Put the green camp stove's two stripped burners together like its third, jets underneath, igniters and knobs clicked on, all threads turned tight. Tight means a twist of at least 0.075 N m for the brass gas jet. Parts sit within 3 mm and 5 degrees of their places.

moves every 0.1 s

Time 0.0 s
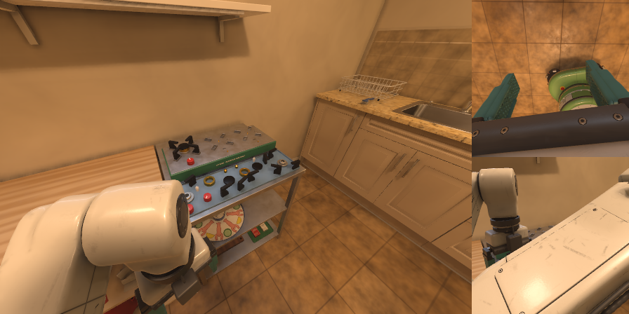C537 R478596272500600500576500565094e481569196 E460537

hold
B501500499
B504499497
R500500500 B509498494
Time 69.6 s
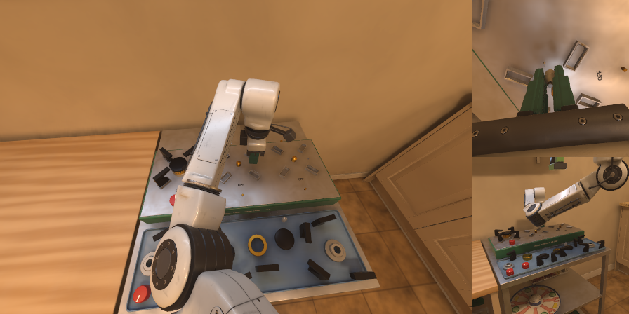C554 R516611328500600500492500400014e484570252 E510554

R506513508
R501508503
hold
hold
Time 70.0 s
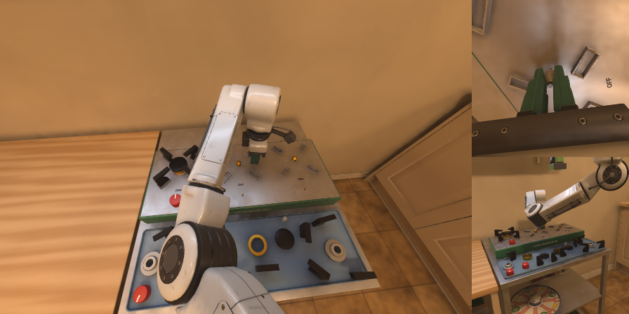C554 R517614329500600501492501400014e486571253 E510554

hold
R500501499
R500503499
R500505499
R500506500
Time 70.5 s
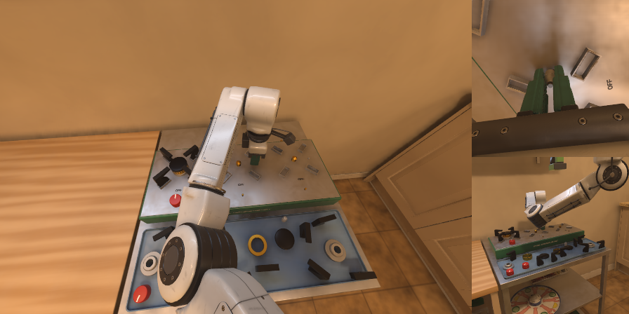C554 R517615329500600501492501400014e486572253 E510554

R500506500
R500506500
hold
R500501499
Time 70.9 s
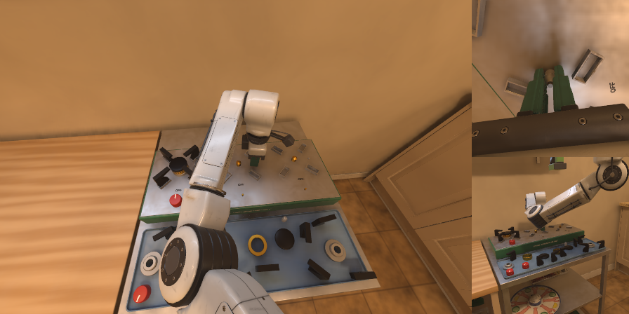C554 R517617329501600501492501400014e486572253 E510554

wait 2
R500503500
R500506500
R500509500
R500511500
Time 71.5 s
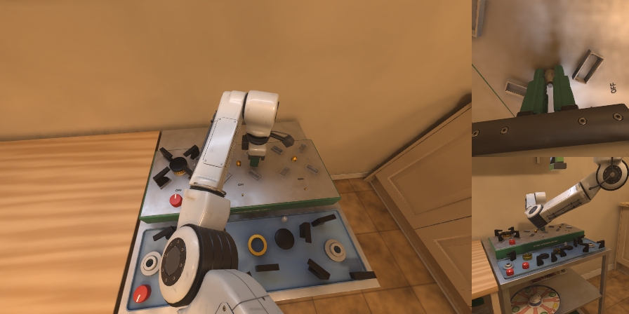C554 R517617329500600501492501400014e486573253 E510554

R500511499
R500510499
R500505499
R500499499
R500498499
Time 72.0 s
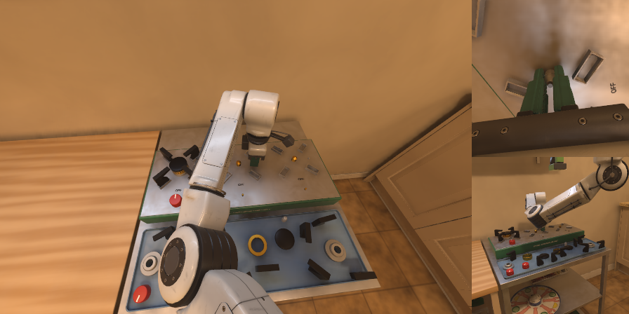C554 R517617329500600501492501400014e486572253 E510554

hold
hold
R500498499499500500510
R500498499499500500509
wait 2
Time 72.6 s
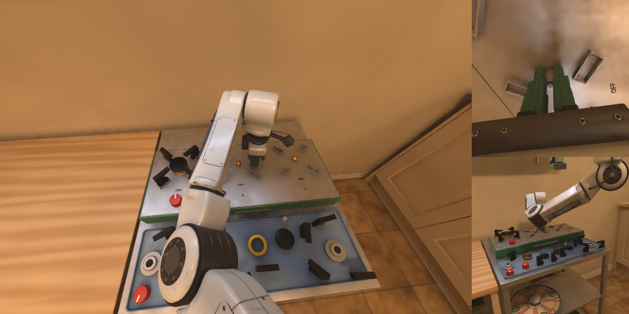C554 R517617329501600500492500400014e486572253 E510554

hold
R500498500
R500492500
R500479499
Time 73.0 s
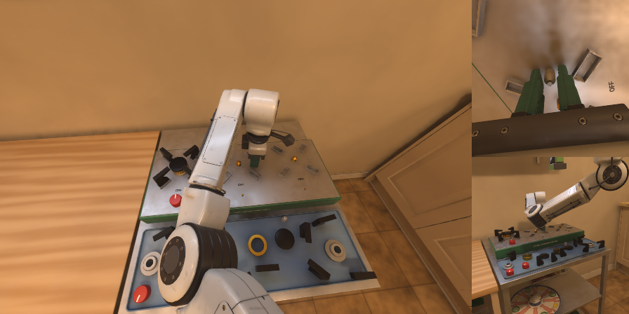C554 R517616329501600500492500400023e486572253 E510554

R506470488500506500500e495494499
R515471470500517500500e491500491
R523479454500529501505e488505483
R528487445499539501500e487507480
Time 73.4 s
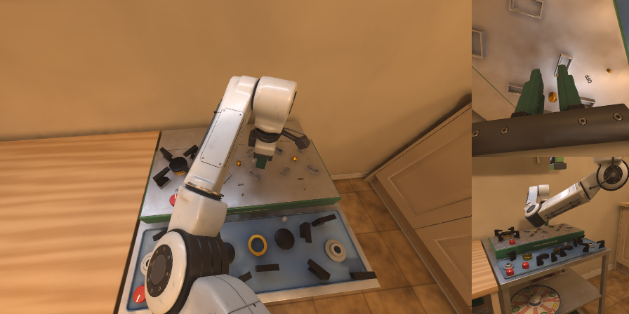C554 R522605318500600500469500405023e482571250 E510554

R531497440499544500500e489510478
R531508439499547500500e491513476
R529521443499546500500
R525535452499542500500
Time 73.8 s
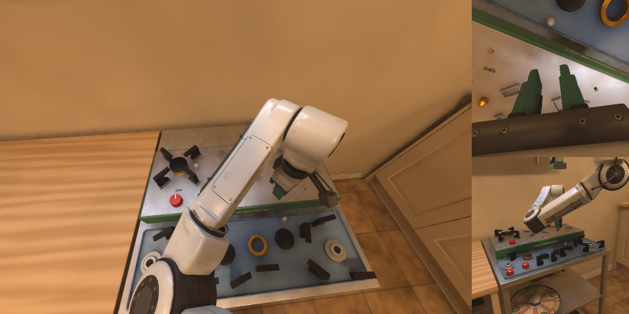C554 R535608294499600501418499443028e478576240 E510554

R518540465499532499500
R510536481499519499500
R504525492499508500500
R501512497
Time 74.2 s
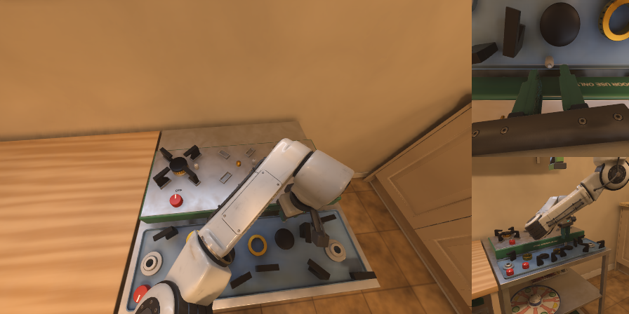C554 R540621284499600500404499472028e478581233 E510554

hold
hold
hold
R500488500e500499503
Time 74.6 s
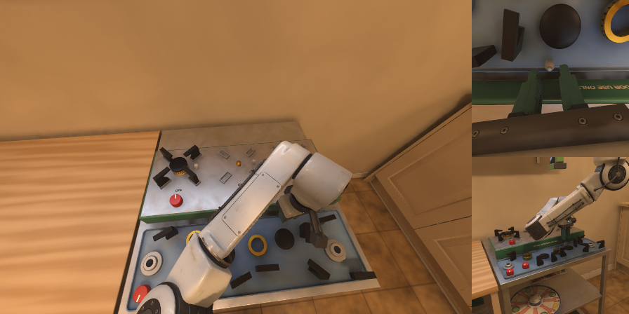C554 R540622284499600499404499472028e478581232 E510554

R500477500
R500473500
R500475500
R501484500
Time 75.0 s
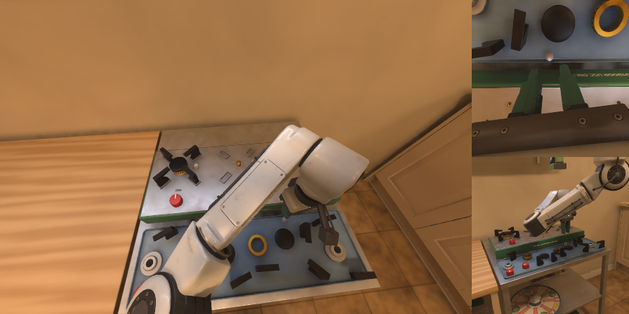C554 R540613284499600500404499472028e477577236 E510554

R501494500
R500499500
hold
R500502500
R500511500
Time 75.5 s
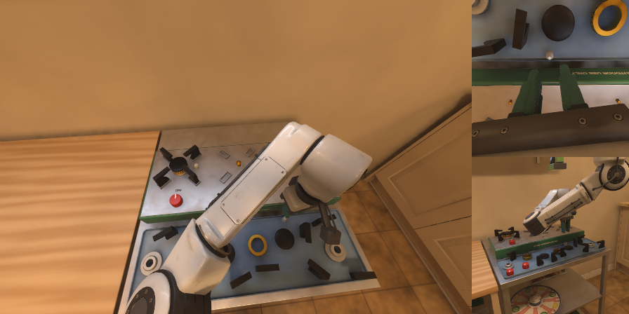C554 R540611284499600500404499472028e477577237 E510554

R500521500
R500526500
R500525500e503512489
R500516500
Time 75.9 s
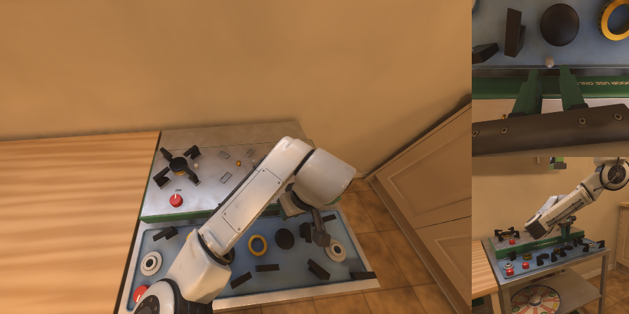C554 R540620284499600499404499472028e478581233 E510554

hold
hold
hold
hold
R500488500
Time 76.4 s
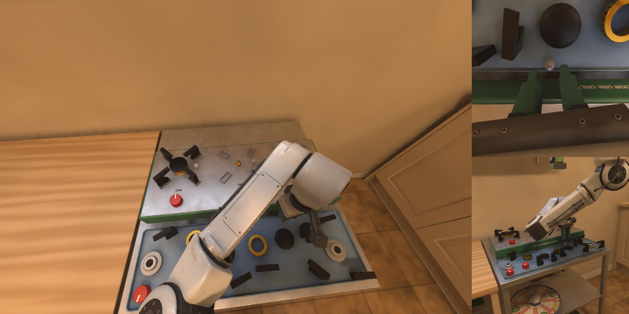C554 R540623284499600499404499472028e478582232 E510554

R500477500
R500472500
R500475499
R500484499
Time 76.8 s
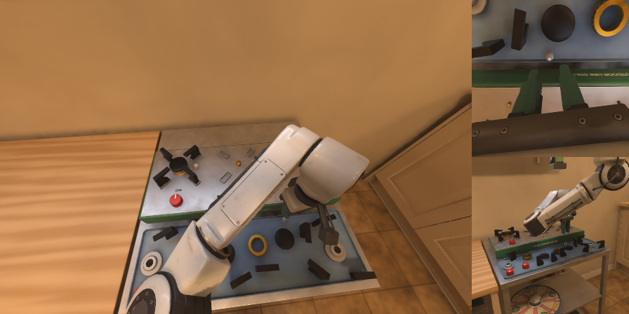C554 R540612284499600500404499472028e477577236 E510554

hold
hold
R500500500
R500502500
R500511500
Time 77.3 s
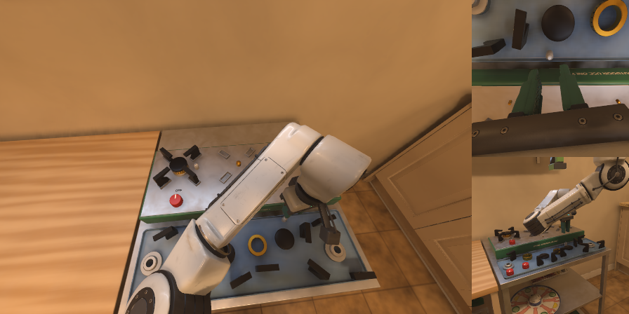C554 R540612284499600500404499472028e477577236 E510554

R500521500e503512490
R501526500
R501525500
R500516500
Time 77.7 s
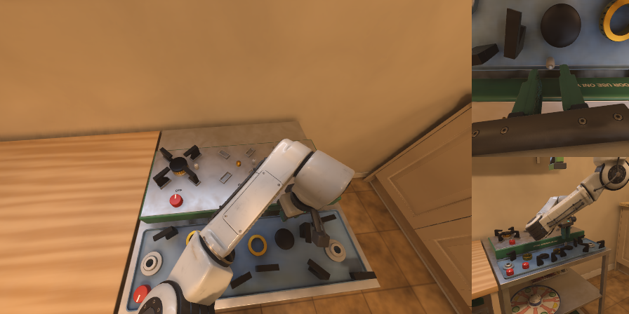C554 R540622284499600499404499472028e478581233 E510554

hold
hold
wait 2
R500488500
R500477500
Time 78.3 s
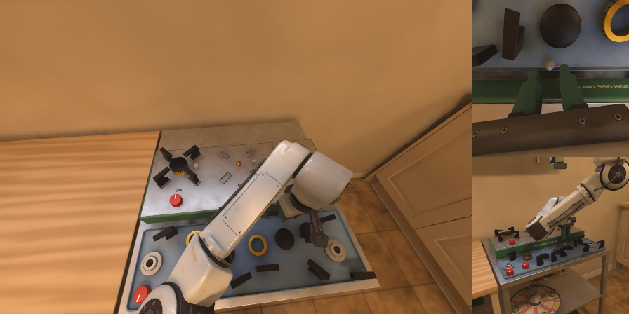C554 R540621284499600499404499472028e478581233 E510554

R500472500
R500475500
R500484499
hold
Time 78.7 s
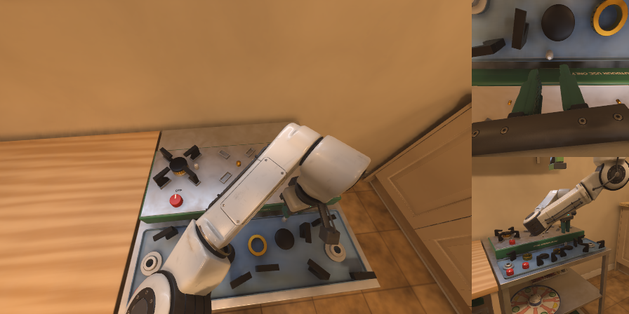C554 R540611284499600500404499472028e477577236 E510554

hold
R500500500
R500502500
R500511500e502508494
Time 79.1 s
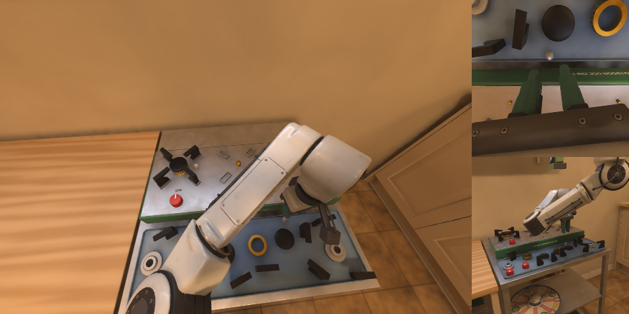C554 R540612284499600500404499472028e477577236 E510554

R500521500
R500526500
R500525500
R500516500
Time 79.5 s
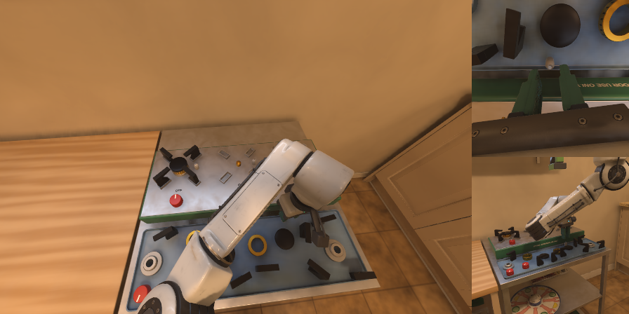C554 R540622284499600499404499472028e478581233 E510554

R500505500
hold
hold
hold
R500488500
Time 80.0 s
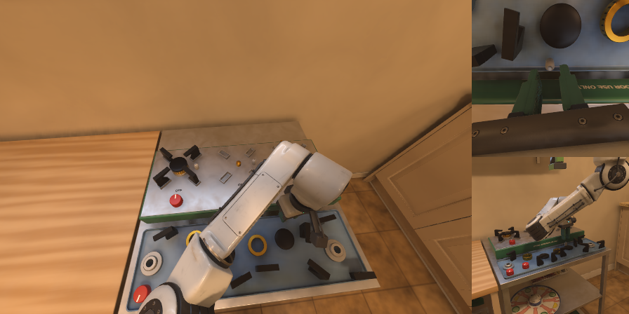C554 R540622284499600499404499472028e478582232 E510554

R500477500
R500473500
R500475500e499493508
R500484499
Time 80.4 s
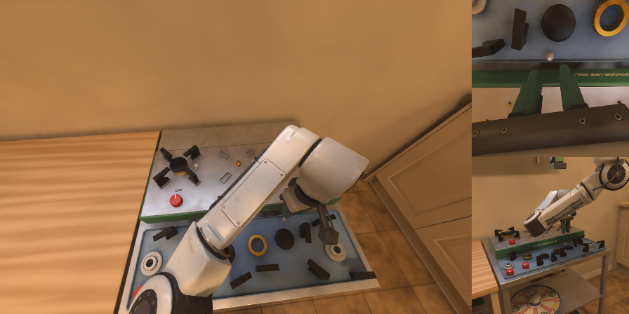C554 R540612284499600500404499472028e477578236 E510554

R500494499
R500499500500501500500
hold
hold
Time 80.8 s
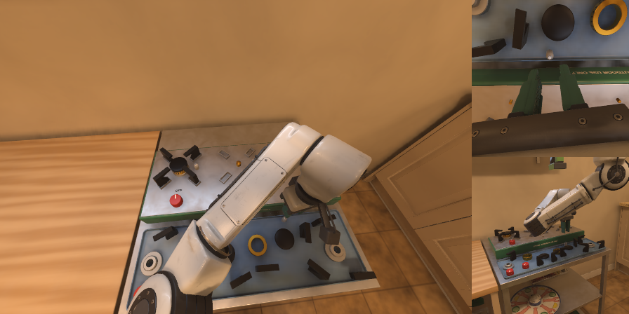C554 R540611284499600500404499473028e477578236 E510554

R500511500
R500522499
R500527499
R500525500
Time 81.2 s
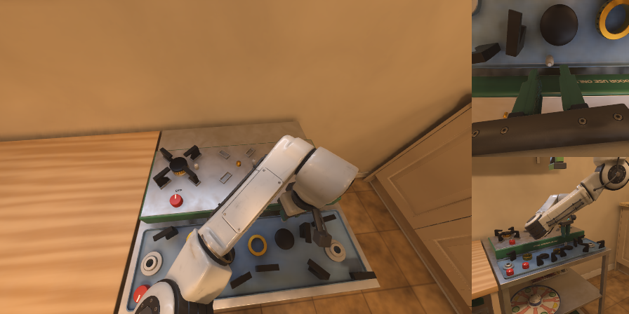C554 R540620284499600500404499473028e478580233 E510554

R500516500
R500505500
hold
hold
hold
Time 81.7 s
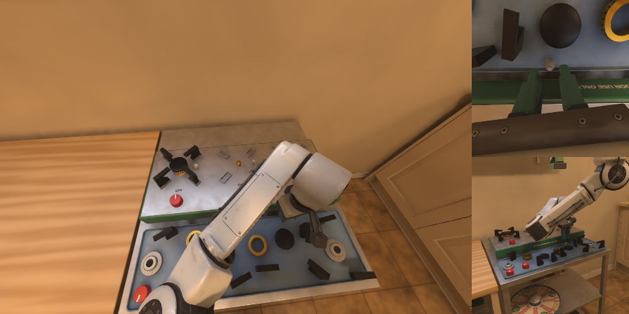C554 R540623284499600500404499473028e478582232 E510554

R500489500
R500478500
R500472500e499493509
R500474499
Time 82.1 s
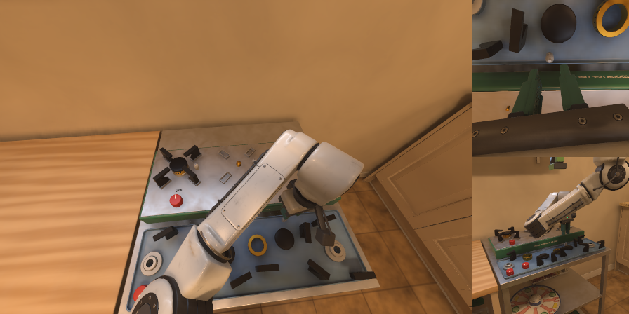C554 R540614284499600500404499473028e477579235 E510554

R500484499
R500494500
hold
hold
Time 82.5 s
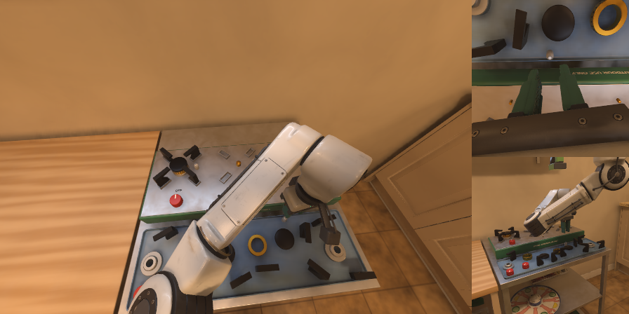C554 R540611284499600500404499473028e477578236 E510554

R500516500
R500532500
R500540500
R500539500
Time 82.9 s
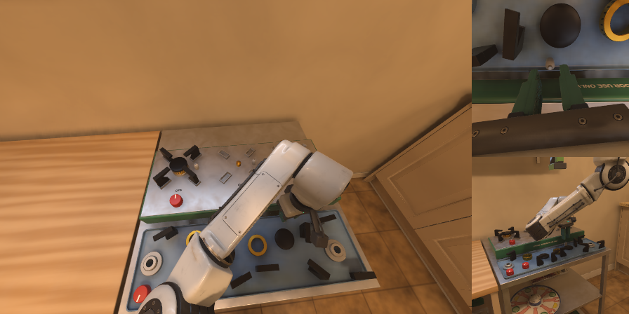C554 R540622284499600499404499473028e478582232 E510554

R500532500
R500522500
R500510500
R500503500
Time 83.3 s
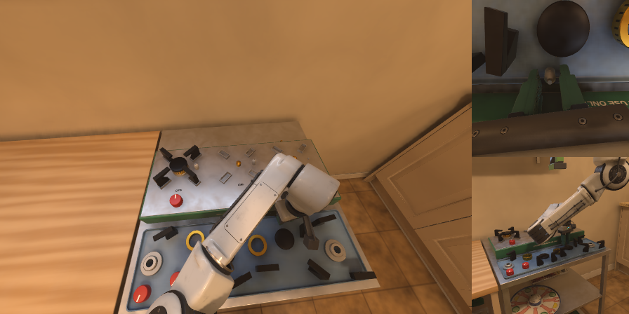C554 R540632284499600500404499473028e479585229 E510554

Re502504498
R500499499500500500472
R500499500
hold
hold
